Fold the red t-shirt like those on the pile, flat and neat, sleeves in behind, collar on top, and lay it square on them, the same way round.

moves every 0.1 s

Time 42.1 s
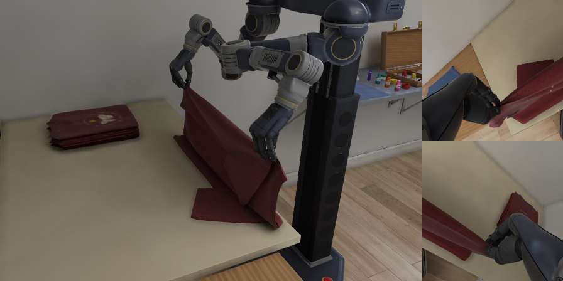C526 R474614605516598508411517459000t515536625i521550626m504550626r487548622l473549609e523610660 L536614469515599508589483541000t514465625i521450625m502451626r488453622l472451609e520568538

R490508495500500500500e496496503 L491509494500500499500e501504502
R489508495e495498499 L489509494e501504502
R489509494500500499500 L488509494e501502503
R488510493 L488510494
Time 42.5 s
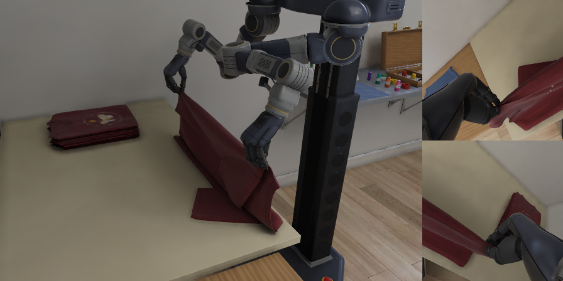C526 R468618603517598508411519459000t515536625i521550626m504550626r487548622l473549609e521609660 L531619466516598508589482541000t514465625i521450625m502451626r488453622l472451609e521569539

R488510493 L488511493500500499500
R488511494 L488511493
R488512494501500500500 L489512494
R488512494 L489513494500500500500
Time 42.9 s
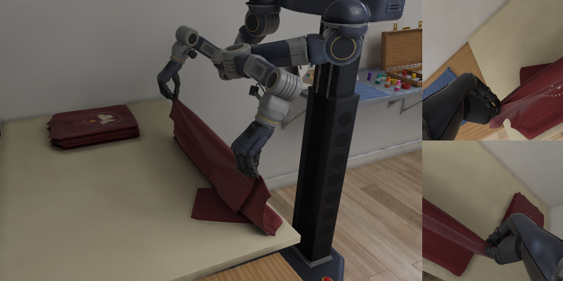C526 R462624600518598509411520459000t515536625i521550626m504550626r487548622l473549609e519609658 L525624463518598508589481541000t515465625i521450625m502451626r488453622l472451609e521571539

R488513494500501500500 L488514494
R488514494500500499500 L488514493500500500500
R488514494 L488515493501500499500
R488514494 L488515494e500503496
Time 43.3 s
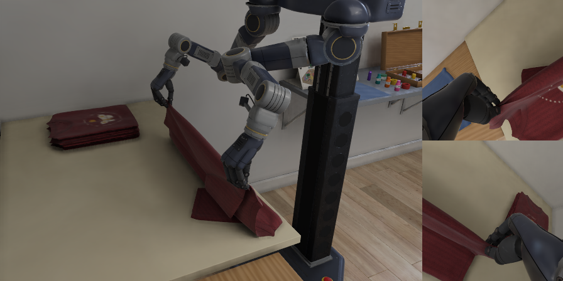C526 R456630597519598509411521459000t515536625i521550626m504550626r487548622l473549609e517610656 L519631461519598509589479541000t515465625i521450625m502451626r488453622l472451609e522574538

R489515494 L489515494e500503496
R489515493501501500500e495504491 L488515494500500500500e500505496
R488515494501501499500 L488515494500500499500e501506495
R487515494 L488516493e501506495
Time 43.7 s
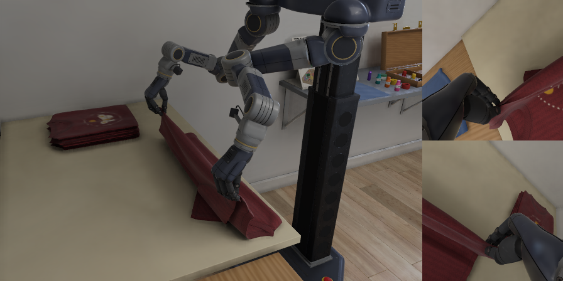C526 R450638595520597510411522460000t515536625i521550626m504550626r487548622l473549609e515611652 L513638458520597510589478541000t515465625i521450625m502451626r488453622l472451609e522576536

R487515494 L488516493
R488514494500500500500 L488515494500500500500
R488514494 L488514494500500499500
R487514494500500500500 L488515493
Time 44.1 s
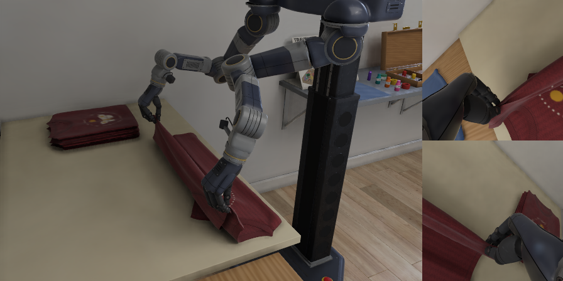C526 R444645592521597510411523460000t515536625i521550626m504550626r487548622l473549609e512610650 L507645455521597510588476541000t515465625i521450625m502451626r488453622l472451609e522579533

R487514494 L488515493
R488514493501500500500 L488514494500500500500
R488513494501500499500 L488513494
R488513494 L488513494500500499500e499502489
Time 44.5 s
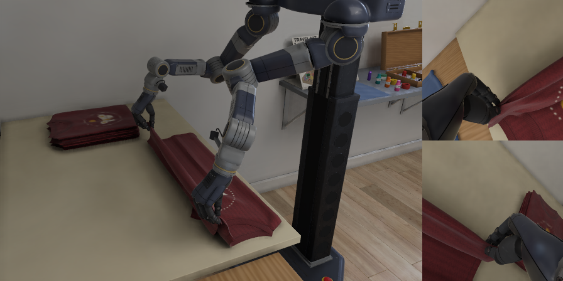C526 R438651589523597511412525460000t515536625i521550626m504550626r487548622l473549609e507609646 L501652452522597510588476540000t515465625i521450625m502451626r488453622l472451609e523582530

R488512494500500500500 L488513494
R489511494 L488512494501500500500
R489511494500500500500 L489511494501500499500
R489511494500500499500 L489511494
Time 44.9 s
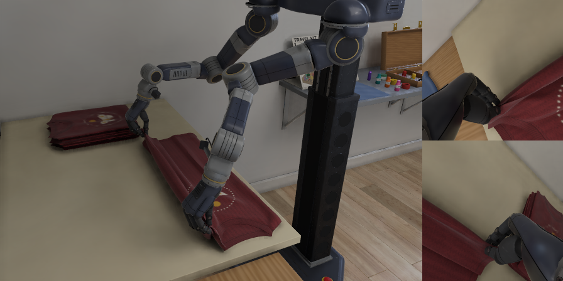C526 R432657586524597511412526460000t515536625i521550626m504550626r487548622l473549609e503608643 L495657450524596511588474540000t515465625i521450625m502451626r488453622l472451609e523583525

R489510495501500499500 L489511495500500499500
R489509495501500499500 L490510494500500499500
R490509495 L490509494500500499500
R490508495500500499500 L490508495500500499500
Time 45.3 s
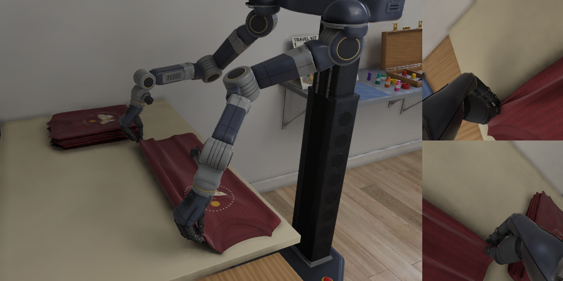C526 R427662584526596512413528460000t515536625i521550626m504550626r487548622l473549609e499606639 L490662447526596512587471540000t515465625i521450625m502451626r488453622l472451609e523584520

R490506495501500499500 L491506495501500499500
R491505495 L491505495
R492504495500500500500 L491505495500500499500
R492503496500500499500 L492504496
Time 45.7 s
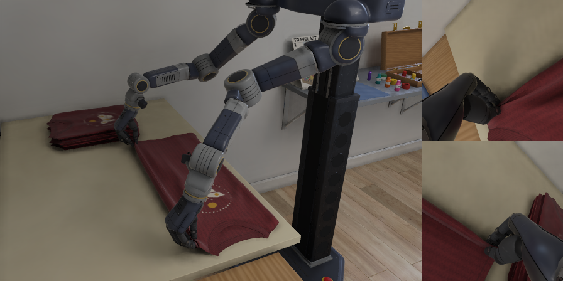C526 R423664582527595513413530460000t515536625i521550626m504550626r487548622l473549609e494603634 L485665445528595513587469540000t515465625i521450625m502451626r488453622l472451609e524585514

R493502496 L493502497e500497489
R496500498 L497501498500500500500
hold
L501499500
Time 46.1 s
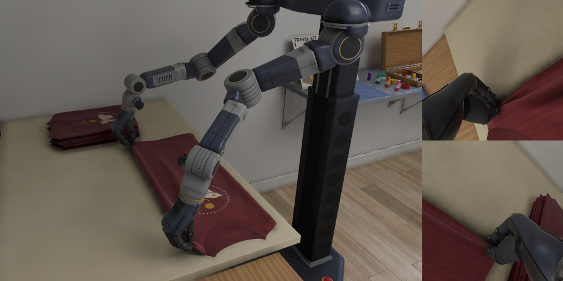C526 R421665581528595513413531460000t515536625i521550626m504550626r487548622l473549609e492602632 L484665444528595513586469540000t515465625i521450625m502451626r488453622l472451609e524584512

hold
R501500500
hold
hold
hold
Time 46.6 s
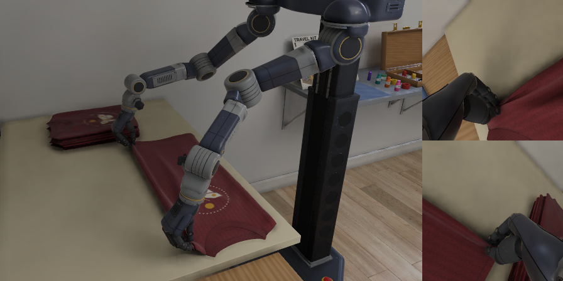C526 R421665581528595513413530460000t515536625i521550626m504550626r487548622l473549609e492602632 L484665444528595513587469540000t515465625i521450625m502451626r488453622l472451609e524584512

Rt503529487i498485493m500494496r500502500l499503500 Lt504470487i498515493m503507496r499497500l499498501
R501498500t501509495i500503499m500509499r499514502l497515502 L501499500t502490496i500497500m501493500r498488501l497489502
Rt500486499i500520501m500522500r499529501l498528501 Lt500514500i500476501m500474501r498469502l499471501
Rt500474501i500528500m500524501r499529499l500526500 Lt500525500i500473500m500472500r499469501l502470499
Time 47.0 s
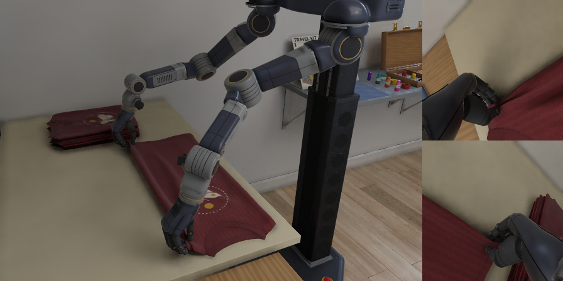C526 R421665581528595513413530460018t515531623i521563626m504566626r486569624l470570611e492602632 L483665444528595513587469540018t515469624i521436627m503435627r485431624l469430612e524584512

Rt500473501i499525499m500517500r501519498 L501499500t500528500i499478499m501481499r501481499l503480498
Rt500487500m500512499r501508499l502510498 Lt500514499i500488498m501489498r502493498l502492498
Rm500506499 Lt500503499i500495499l501497499
Ri500501500l501503499 Lt500499500m500497500
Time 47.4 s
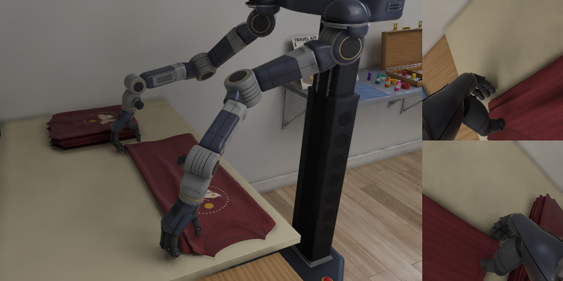C526 R421665581528595513413530460055t515512624i521582625m504581625r487581622l472584609e492602632 L483665444528595513587469540054t515488624i521419625m504418625r487419622l473417609e524584512

Ll500499500
hold
L501499500
R500499500
L500499500
L500498500
R501498500
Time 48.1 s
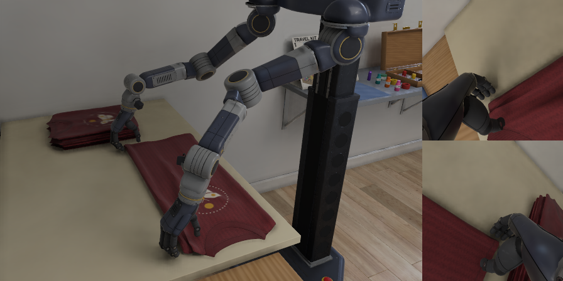C526 R420665581528595513413530460055t515512624i521582625m504581625r487581622l472584609e492601632 L483665444528595513587469540054t515488624i521419625m504418625r487418622l472416609e524584512

R500498499 L501499500
L500499500
L500499499
R500498500
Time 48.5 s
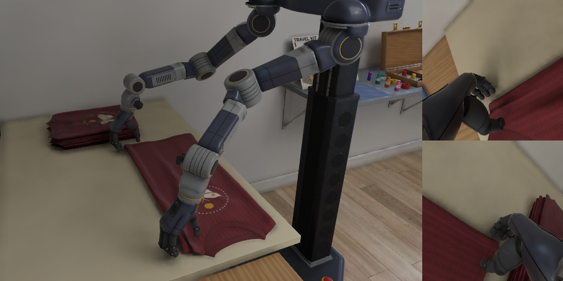C526 R420664581528595513413531460055t515512624i521582625m504581625r487581622l472584609e492601631 L483665444528595513587469540054t515488624i521419625m504418625r487418622l472416609e524584511

L501498500
L500498500
R501498500
R500496500 L500497500
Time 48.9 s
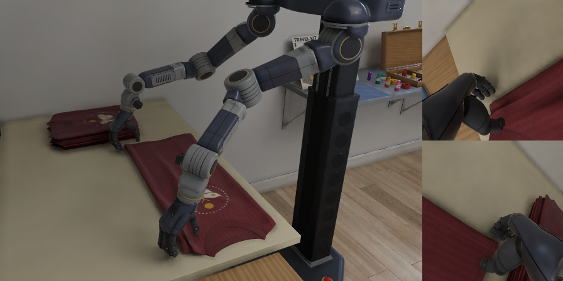C526 R420664581528595513413531460055t515512624i521582625m504581625r487581622l472584609e491601631 L482664444528595513587469540054t515488624i521419625m504418625r487418622l472416609e524584511

R499493499500500501500 L500493500500500502500
R500489499499500503500e498497505 L500489500499500503500
R500486500498500504500 L500487500498500503500
R501484501498500504500 L501485500498500504500
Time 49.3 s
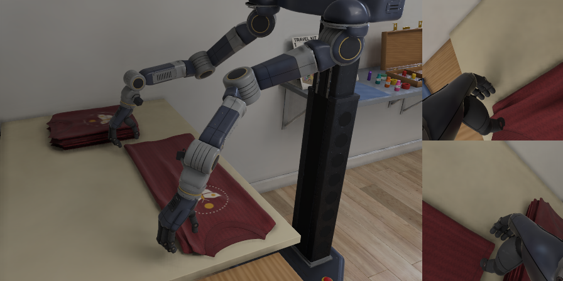C526 R419660580524596511412527460055t515512624i521582625m504581625r487581622l472584609e491600633 L482660444525596511588473540054t515488624i521419625m504418625r487418622l472416609e523583513

R503483501498500505500 L503483501498500505500
R505483501497500505500 L504482501498500505500
R506483502497500505500 L505482502498500506500
R506483502498500506500 L507484503497500506500e497493513
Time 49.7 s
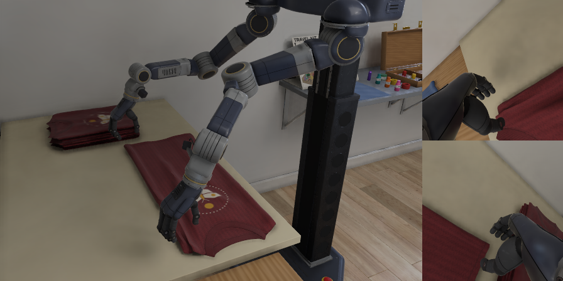C526 R420652581517598507411518459055t515512624i521582625m504581625r487581622l472584609e495602638 L482653444516598508589482541054t515488624i521419625m504418625r487418622l472416609e522580519

R507484503498500506500 L508485503497500505500
R508487503498500505500 L507487502498500505500
R507490502498500504500 L507490502499500504500
R505492501 L506493502499500503500
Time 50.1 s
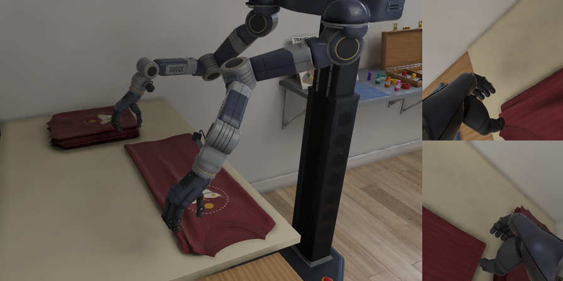C526 R422647582508600504409509459055t515512624i521582625m504581625r487581622l472584609e500605642 L485647445509600504590490542054t515488624i521419625m504418625r487418622l472416609e521578524

R503496501499500501500
hold
hold
hold
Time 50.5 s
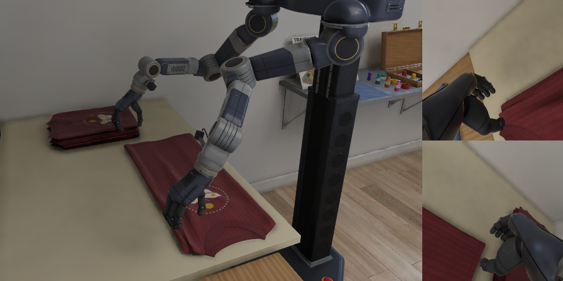C526 R423646582508600503409508459055t515512624i521582625m504581625r487581622l472584609e501606643 L485647445508600504591491541054t515488624i521419625m504418625r487418622l472416609e521578525

hold
hold
L501499500 B499496505
B498488514
B496479524
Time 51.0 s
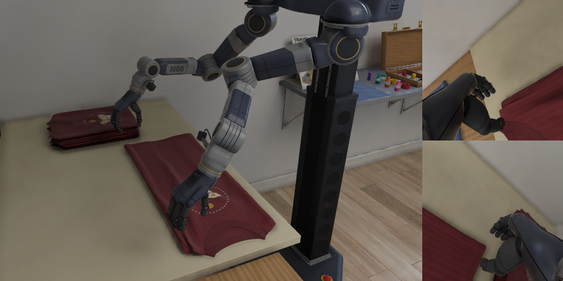C526 R422646580507600504411508456055t515512624i521582625m504581625r487581622l472584609e499606643 L489647445508600504589491544054t515488624i521419625m504418625r487418622l472416609e522578526

B495471534
B494464543
B494457550
B493451557
